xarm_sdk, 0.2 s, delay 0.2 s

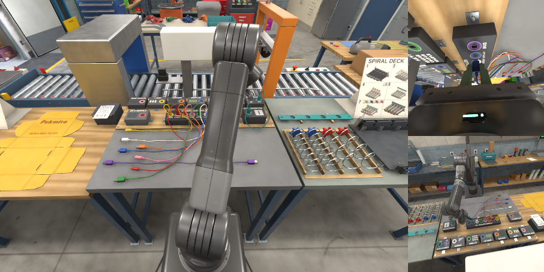R 630 -62 940, -1 64 -77, -100 -2 0, 17. Base. Head 0 45. Camera -86 -1 1452, 71 0 -71, 0 -100 0
arm.set_servo_cartesian([630.2, -62.1, 939.7, 179.8, 39.5, -89.1])
arm.set_gripper_position(130)
base.move(0.0, 0.0, 0.0)
head.move(0.1, 44.9)

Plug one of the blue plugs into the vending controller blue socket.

arm.set_servo_cartesian([629.2, -59.4, 926.5, 179.7, 40.0, -89.2])
arm.set_gripper_position(0)
